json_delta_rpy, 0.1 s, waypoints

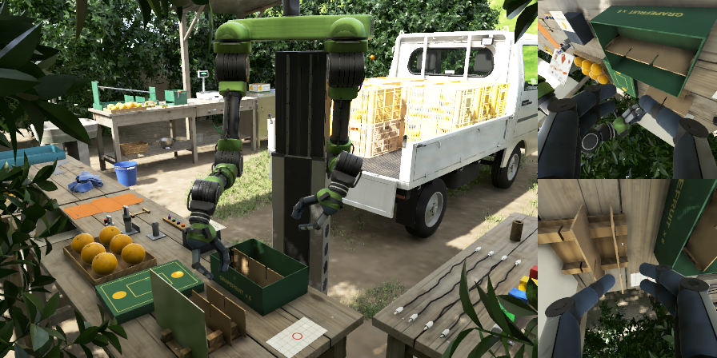R 625 1 974, 7 44 -90, -93 35 10, 30, tips 0 -24 145, 12 23 147, -12 23 147. L 384 173 1067, 23 -75 -62, 59 61 -53, 28, tips 0 23 146, 12 -22 147, -12 -22 147. Base. Camera 1523 578 1590, -87 -39 -30, -41 91 -1

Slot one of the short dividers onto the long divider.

{"right": {"position": {"x": 66.1, "y": -12.6, "z": -38.3}, "rotation": {"roll": 3.7, "pitch": -2.1, "yaw": -0.5}, "thumb": {"thumb_x": 0.0, "thumb_y": -0.1, "thumb_z": 0.0}, "index": {"index_x": 0.0, "index_y": 0.1, "index_z": -0.1}, "middle": {"middle_x": 0.0, "middle_y": -0.2, "middle_z": -0.1}}, "left": {"position": {"x": 0.1, "y": 0.2, "z": -0.1}, "rotation": {"roll": -0.4, "pitch": 0.5, "yaw": -0.5}, "thumb": {"thumb_x": 0.0, "thumb_y": 0.1, "thumb_z": 0.0}, "index": {"index_x": 0.0, "index_y": 0.1, "index_z": -0.1}, "middle": {"middle_x": 0.0, "middle_y": 0.3, "middle_z": -0.1}}, "base": {"forward": 0.3, "left": 0.4, "turn_left": 0.0}}
